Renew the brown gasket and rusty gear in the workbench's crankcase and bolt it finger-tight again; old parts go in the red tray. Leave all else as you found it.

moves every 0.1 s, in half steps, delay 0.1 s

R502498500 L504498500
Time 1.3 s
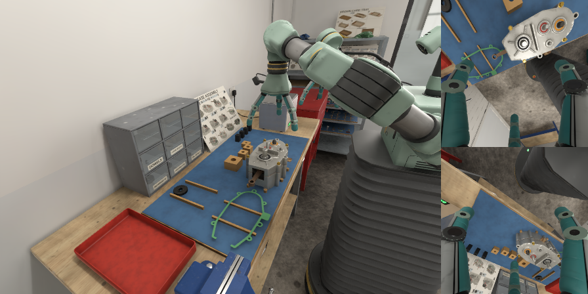C529 R607572481500600500457500410142t500418647i571541647m429541647e642536537 L541565414500600500543500591142t500582647i571459647m429459647e569527352

B500503498
B501510491
L502498498 B502521481
B503532472
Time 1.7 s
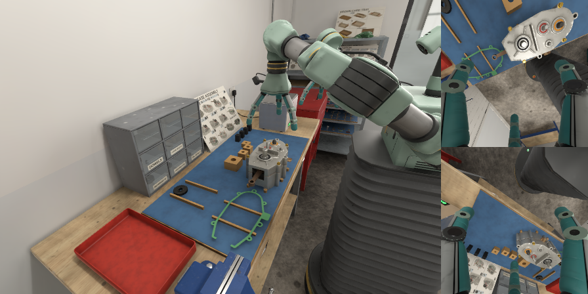C529 R607572481500600499456499410142t500418647i571541647m429541647e642536536 L541565415500600500544500590142t500582647i571459647m429459647e568527352

B504542464
B505551456
B507558450
R502498498 B508563445
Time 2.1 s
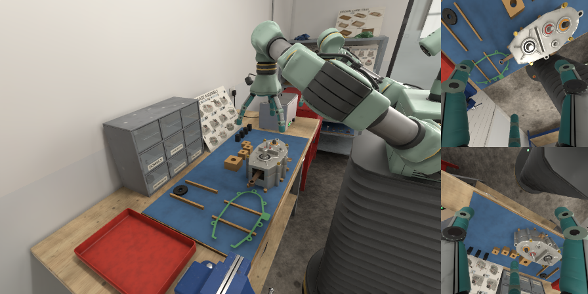C529 R604572472500600500446500416142t500418647i571541647m429541647e645536525 L532565414500600500553500585142t500582647i571459647m429459647e554527349

B508566442
B508567441
B508567442
B508564444
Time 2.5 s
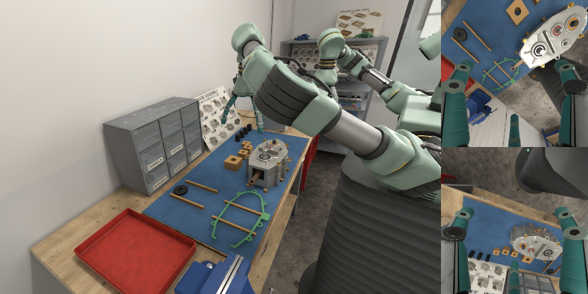C529 R600572461500600500434500425142t500418647i571541647m429541647e649536508 L518565415500600500566500575142t500582647i571459647m429459647e530527348

B507560448
B506554453
B505546460
B504537468
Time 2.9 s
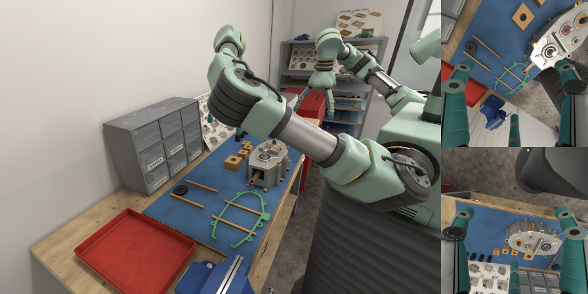C529 R593572452500600500424500435142t500418647i571541647m429541647e649536491 L506566417500600500576500565142t500582647i571459647m429459647e508527350

B503526477
B501515487
hold
hold
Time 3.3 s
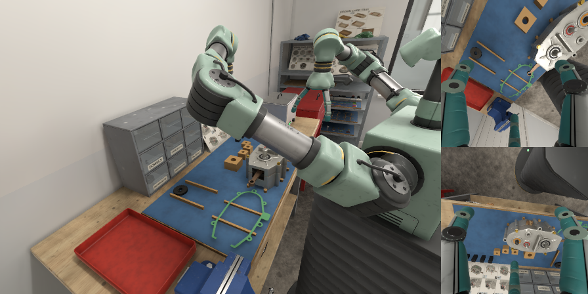C529 R590572449500600500420500440142t500418647i571541647m429541647e649536483 L502566419500600500579500561142t500582647i571459647m429459647e498527353

hold
hold
hold
R490504501500506500500t500503500i497499500m503499500 L506504496500510500500t500497500i497502500m503502500
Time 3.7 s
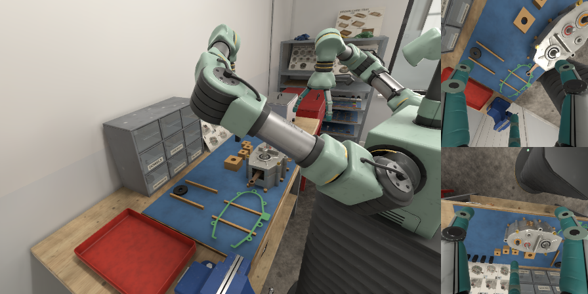C529 R592572449500600500420500440142t500418647i571541647m429541647e648536482 L503565420500600500579500561142t500582647i571459647m429459647e498527352

R479510509500514500500t500512500i490494500m510494500 L520510497500526500500t500488500i490506500m510506500
R461522520500528500500i490494500m510494500 L542522498500552500500t500488500i490506500m510506500
R440534531500540500500t500510499i491495499m509495499 L560534499500576500500t500490500i490505500m510505500
R420544539500552500500t500507499i491495499m509495499 L574546500500600500500t500493500i490505500m510505500
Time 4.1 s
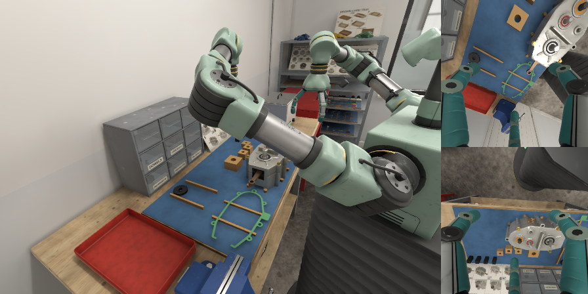C529 R587574451500600500415500448125t500429647i561535647m439535647e646537483 L506568419500600500589500545125t500570647i561465647m439465647e498528352

R405552545500558500500t500506500i490494500m510494500 L584554499500614500500t500495500i490506500m510506500
R399554546502562502500t500505500i490494500m510494500 L590558497500622500500t500495500i491506500m509506500
R399556546502564502500t500506500i489494500m511494500 L592560497502624500500t500494500i491506500m509506500
R399554546502564502500t500507500i490494500m510494500 L594558497500626498500t500493500i490506500m510506500
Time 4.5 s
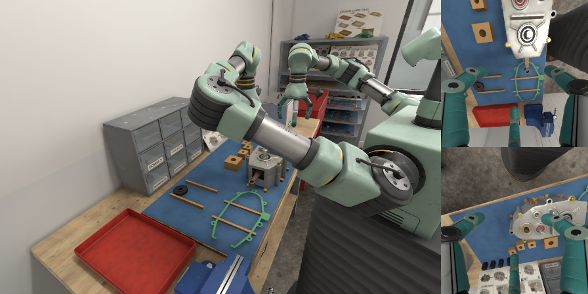C529 R570584459501600499402500480102t500437646i550529647m450529647e635543482 L520577420499600500598501480103t500563647i550471647m450471647e496531354

R401554546502564502500t500508500i490494500m510494500 L592558497500626498500t500492500i490506500m510506500
R407550545502560502500t500509500i490494500m510494500 L592558497500626498500t500491500i490506500m510506500
R417546541502554502500t500509500i490494500m510494500 L590558499500624498500t500491500i490506500m510506500
R436534530502540502500t500509500i490494500m510494500 L586554499500616498500t500492500i489506500m511506500
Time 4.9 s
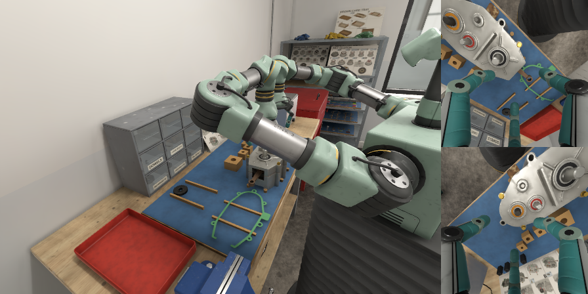C529 R553593467500600500401500517077t500447646i538522647m462522647e622550479 L536588420500600501558501418079t500553647i539478647m461478647e496534360

R457522520502528502500t500511500i490494500m510494500 L578548499500602500500t500491500i489506500m511506500
R479510509t500512500i490494500m510494500 L560536497500578500500t500488500i489506500m511506500
Rt500512500i490494500m510494500 L542524498500554500500t500488500i489506500m511506500
R502498500500502500500t500512500i489494500m511494500 L522510499500528498500t500487500i489506500m511506500
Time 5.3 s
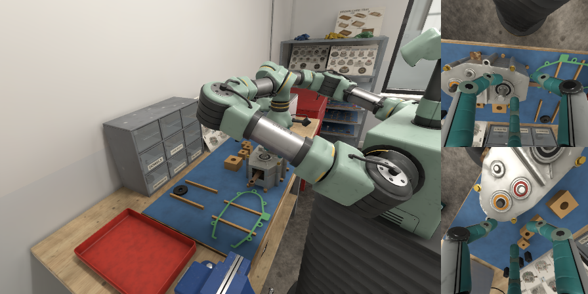C529 R546597470500600500405500532050t500460646i526515647m474515647e615553476 L548596420500600500503500400051t500541647i526485647m474485647e499537369

Rt500512500i494497500m505497500 L510502499t500487500i495503500m505503500
Rt500512500i495497500m505497500 Lt500487499i495503499m505503499
Rt500512500i497498500m503498500 Lt500490499i498501499m502501499
Rt500508497i487492494m513492494 Lt500491496i485509493m515509493
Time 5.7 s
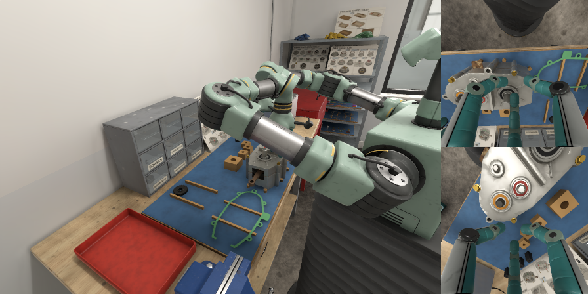C529 R546597470500600500406500533028t500475647i518510647m482511647e614553476 L549597420501600500495500400029t500525647i518490647m482490647e499538371

Rt500502500i498499500m502499500 Lt500498500i498501500m502501500
Rt500506498i492495496m508495496 Lt500494498i493504497m507504497
R504496498t500516493i484491489m516491489 L504496498t500484493i483509489m517510489
R504494496t500501500i501501500m500501500 Lt500500501i503498501m497498501
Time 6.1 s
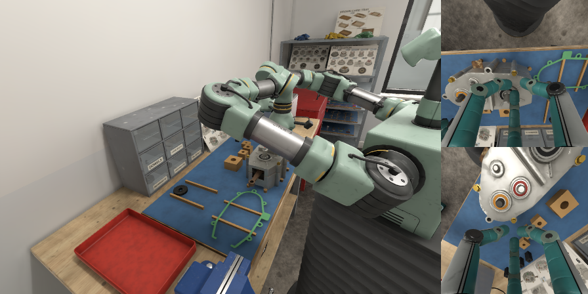C529 R546597470500600500406500533011t500483645i510506644m490506644e614553476 L549597420501600500495500400012t500518645i511494644m489494644e499538371

Rt500495503i509505505m491505505 L504496498t500504503i509495504m491495504
L504496498
Ri506504503
R504498500
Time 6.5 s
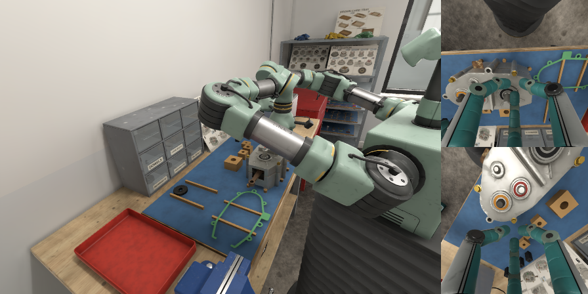C529 R546597470500600500406500533018t500482646i515508646m485508646e614553476 L550597419501600500495500400019t500518646i515492646m485492646e499538371

Rm499501500 Lm499499501
R504500500 L502502498
R504508498 L504508498i500500501
R504520498 L504520498500500502500
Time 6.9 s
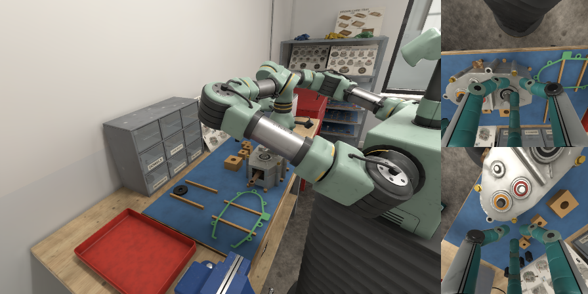C529 R546597470500600500406500533021t500482647i516509647m484509647e615553476 L550598419501600500495500400021t500518646i516491646m483491647e499538371

R504538498 L504536498
R504548498 L504546498
R504548500 L504546498
R504538500500500502500 L504538498
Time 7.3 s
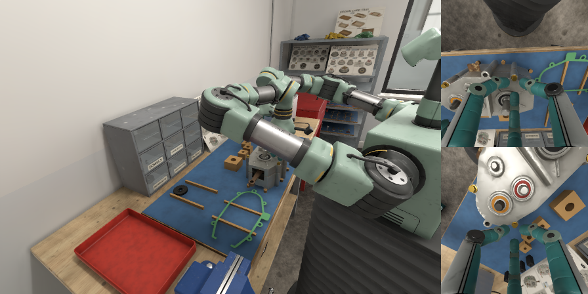C529 R546604470500600500406500533021t500482647i516509647m484509647e615557477 L550604419500600500495500400021t500518646i516491647m483491647e498541372

R504530498 L504530498
R504520498 L502520498
L502510498
R502502498
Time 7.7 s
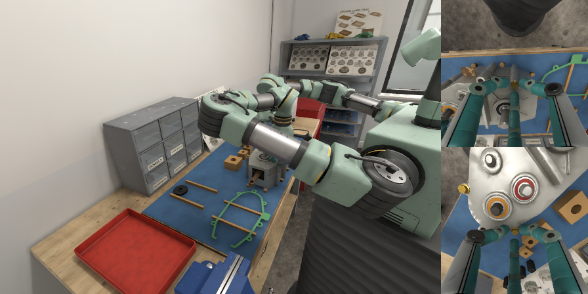C529 R546609470499600500406500533021t500482647i516509647m484509647e616562478 L550609419500600500495500400021t500518646i516491647m483491647e498544374

L502500498
hold
hold
Rt500505500i496498500m504498500 Lt500496501i495503500m505503500
hold
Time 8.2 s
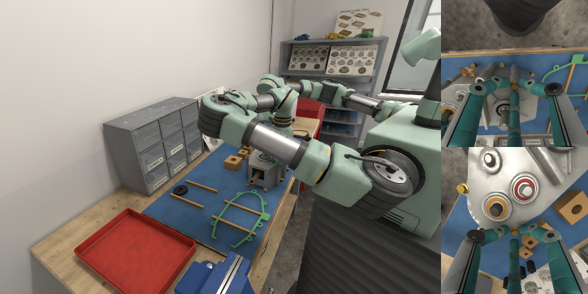C529 R546610470499600500406500533021t500482647i516509647m484509647e616562479 L550609419500600500495500400021t500518646i516491647m484491647e497545374

Rt500505500i496497500m504497500 Lt500495500i495503500m505503500
Rt500505500i495497500m505497500 Lt500494500i494503500m505503500
Rt500505500i495497500m505497500 Lt500494500i495503500m505503500
Rt500503500i499500500m505497500 Lt500495500i499501500m505503500
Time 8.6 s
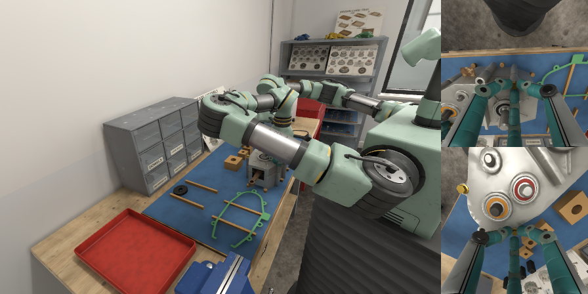C529 R546609470499600500406500533009t500488647i511506647m489506647e616562479 L550609419500600500495500400008t500512647i510494648m489494647e497545374

Rt500500499m505497499 Lt500498498i495502497m504502497
Rt500504498i495496497m504498497 Lt500495497i492505495m507504495
Rt500505498i493495497m504498497 Lt500496497i493504496m506503496
Ri493496497 Li494503497m505502497
R502498498500482500500t500505498 L502498498500482500500
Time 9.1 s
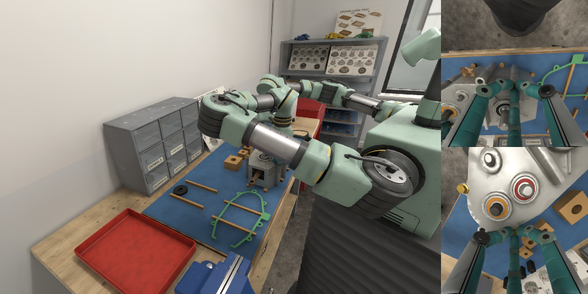C529 R546609470499600500406500533006t500489647i511506647m491505647e616562478 L550609419500600500495500400006t500511647i510495647m490495647e498545374

R502498500502436500500 L502498498500438500500t500497498
R502498500502388500500i495496497 L502498500500394500500e496522506
R502498500502358500500 L502496500500364500500
R502498498500350500500 L502498498500356502500m504505498
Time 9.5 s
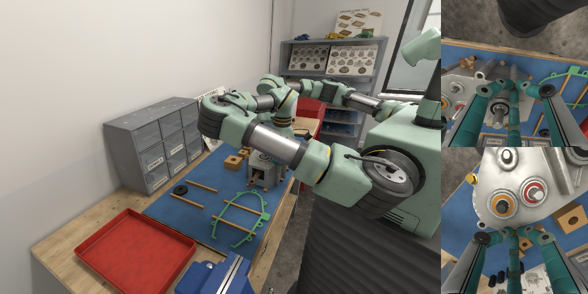C529 R546609470500600500400500493006t500489647i510507647m491505647e616559478 L550609419500600500533500406006t500511646i510495647m491493647e497547374

R504498498500348500500i495495497m505498498 L502498498500354502500t500496498i493502496m505505497
R504498498500348500500t500505497i494494496m506498497 L502498498500354502500i492503496e494532508
R504498498500348500500m506497497 L502498498502352500500i492502496
R504498498502350500500 L502498498502352500500
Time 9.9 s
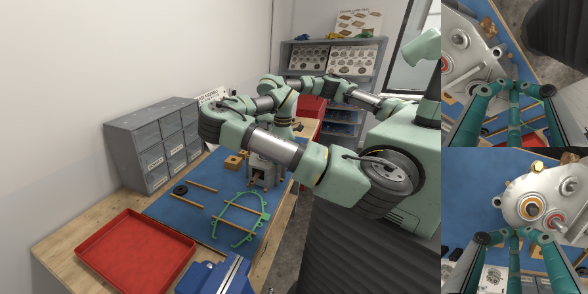C529 R546609470499600500434500425006t500490647i510507647m491505647e617556478 L550609419500600500589500454006t500511646i510495647m491494647e497550375

R502498498502348500500 L502498498502352500500
R504498498502348500500e496490496 L502498498500354500500
R504498498500348500500 L504498498500354500500
R504498498500348500500 L502498498500354500500
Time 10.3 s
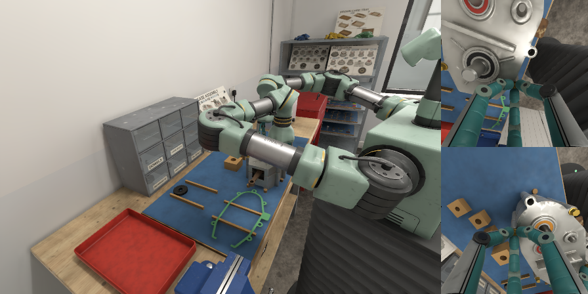C529 R546609470499600500518500402006t500490646i510506647m490505647e617552477 L550609419500600501592500538005t500511646i509495647m491495646e496556376

R504498500500348500500 L504498498500354500500
R504498500502348500500t500505498i495495497m508498496 L502498498500354500500e499540510
R504498500502348500500 L504498498500354500500
R504498500502348500500 L502500498500354500500
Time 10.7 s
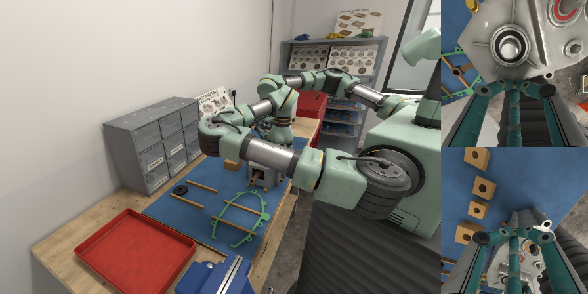C529 R546609470500600500588500453006t500489646i509506646m490505647e617550476 L550609419500600501531500595005t500511646i509495647m491495646e495561377

R504500500500348500500 L504498498500354500500
R504498500500350500500 L502498500500352500500e501544510
R504498500500350500500 L504498500500352500500
R502498500502348500500 L502500500500352500500t500495498i494502497m505504497
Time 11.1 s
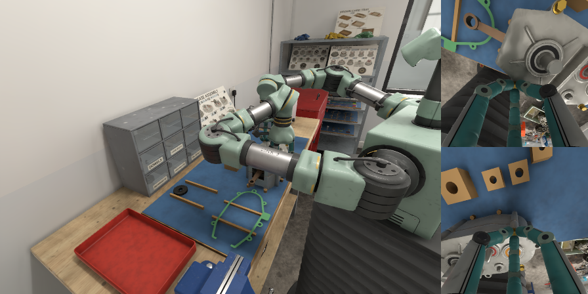C529 R546609470500600500592500539006t500489647i510505647m491505646e617547475 L550609419500600501448499585005t500511646i509495646m490495646e496568379

R502500500502348500500 L504500500500354500500
R502500500502348500500 L502500500500356500500
R502498500500352500500 L502500498500358500500
R502498500500354500500 L502500500500358500500e502520504
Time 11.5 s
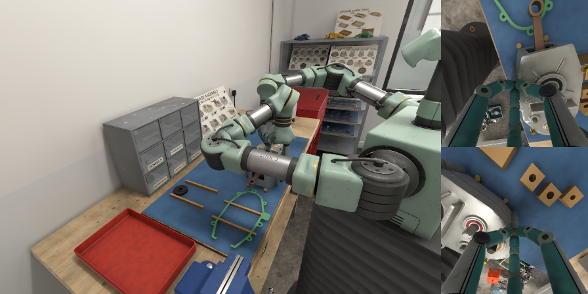C529 R546609470500600500527500596006t500489647i510505647m491505646e617545475 L550609419500600501401500515005t500511646i509495646m490495646e497574382

R502500500500354500500 L502500500500360500500e502506502
R502500500500366500500i494497498m506497497 L502500500500370500500
R502498500500406500500 L502498498500412500500
L502500498500456500500
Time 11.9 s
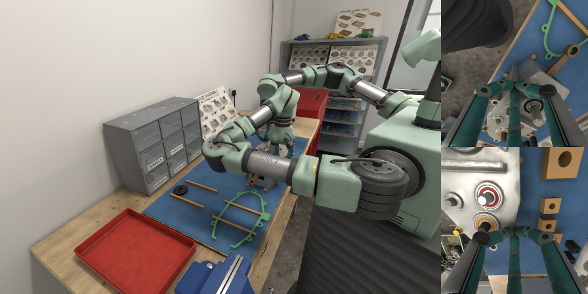C529 R546609470499600500445500584006t500489647i510505647m491505646e617543474 L550609419500600501422500438005t500510646i509495646m490495646e497577383

Li495503498
hold
hold
R502500498500508500500t500504498i496497497m504498498 L502500500500508500500t500497499i496502498m504503498
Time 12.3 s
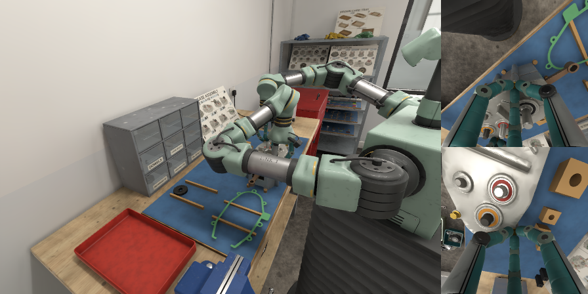C529 R546609470500600500429500571006t500489647i510505647m491505646e617543474 L550609419500600501436500423005t500510646i509495647m490495646e498578383

R502500498500524500500t500501499i499499499m501499499 L502500500500522500500t500499499i499501499m501501499e496484494
R502500498500564500500t500499500i501501500m499500500 L502500500500564500500t500501500i501499500m499500500
R502498498500606500500t500498500i502501500m498501500e498514504 L502500498500606500500t500502500i502499500m498499500
R502500498500636500500t500497500i503502500m497502500 L502500498500638500500t500503500i503498500m497498500
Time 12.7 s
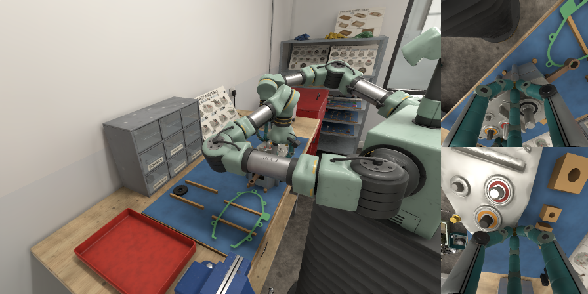C529 R546609470500600500445500584008t500488647i511506647m490506646e617543474 L550609419500600500422500438008t500512646i510494647m489495647e497574382

R504498498500648500500t500496500i504503500m496502500 L502498498500648500500t500504500i505498500m496497500
R502496498500650500500t500493500i505503500m494503500 L502496500500650500500t500506500i506497500m495496500
R504496498500650500500i503502500m496502500 L502496498500650500500t500504500i504498500m497497500
R502498498500650500500t500498500 L502496498500650500500
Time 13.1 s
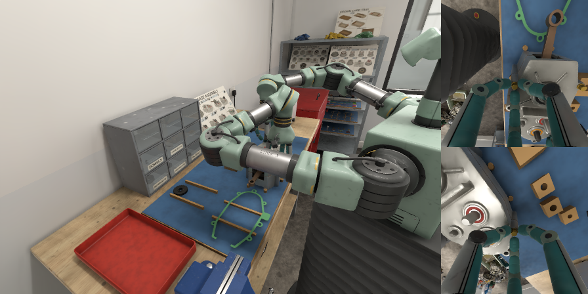C529 R546609470500600500527500596019t500482647i516508647m486508646e617545475 L550609419500600500402500519019t500517647i515491647m485492647e496566379

R502498498500650500500 L502496498500650500500
R502498498500650500500 L502498498500650500500
R502498498500650500500 L502498498500650500500
R504498498500650500500i500500499 L502498498500650500500
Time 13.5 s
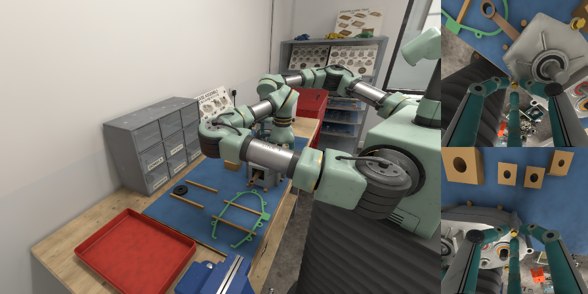C529 R546609470500600500587500550021t500481647i516509647m484509646e617546475 L550609419500600500444500583021t500518647i516491647m484490647e495561378

R502498498500650500500 L502496498500650500500
R504496498500650500500e498524506 L502496498500650500500
R504498498500650500500 L502496500500650500500
R502498500500650500500 L502498500500650500500
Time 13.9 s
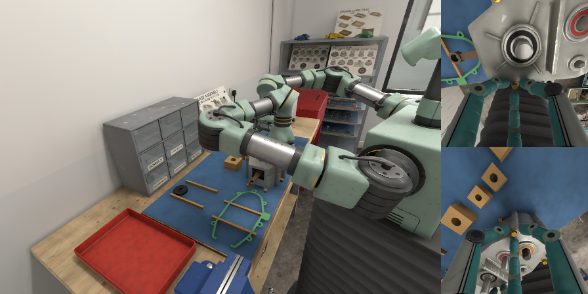C529 R546609470500600500593500464021t500481647i516509646m484509646e617549476 L550609419500600500528500596021t500518647i516491647m484490647e496554376

R502498500500650500500 L502498500500650500500
R502498498500650500500 L502498498500650500500
R502498498500650500500 L502498498500652500500e502484494
R502498496500650500500 L502498498500652500500
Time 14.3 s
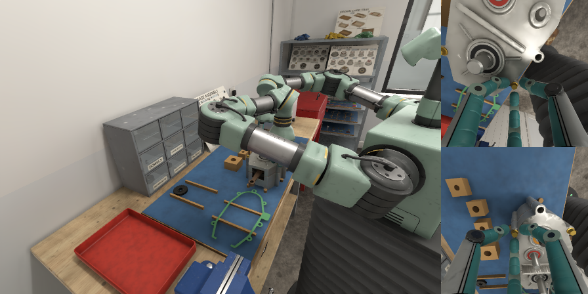C529 R546610470500600500520500402021t500481647i516509646m484509646e617553477 L550609419499600500596501528021t500518647i516491647m484490647e497548375

R502498498500650500500 L502498498500650500500
R502498498500650500500 L502496498500650500500
R502496498500650500500 L502496498500650500500
R502496498500650500500 L502498498500650500500
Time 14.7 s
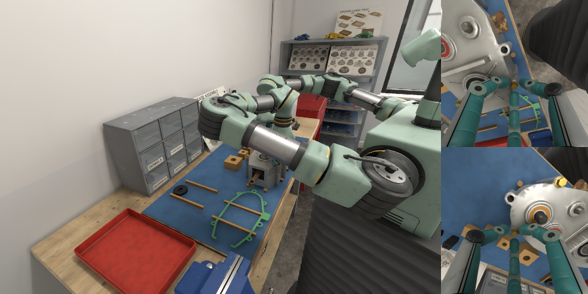C529 R546610470500600500446500416021t500481647i516509646m484509646e617555478 L550609419499600500588501452021t500518647i516491647m484490647e497546374

R504498498500650500500 L502498498500650500500
R502498498500650500500 L502498498498650500500
R502498498500642502500e490534501 L504498500500642500500
R502498498500600502500 L504498500500602500500
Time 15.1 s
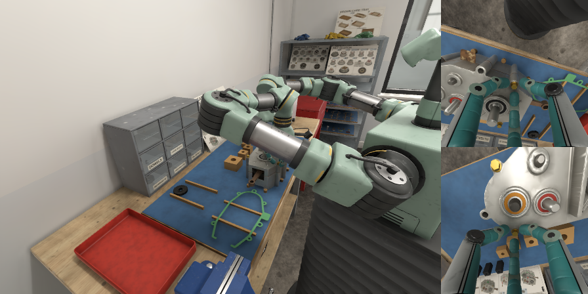C529 R546609470500600500401500489021t500481647i516509646m484509646e616559478 L550609419500600501519501402021t500518647i516491647m484490647e498542373

R504498500500552502500 L502496500500554500500
R504498500500516500500 L502498498
L502498498
hold
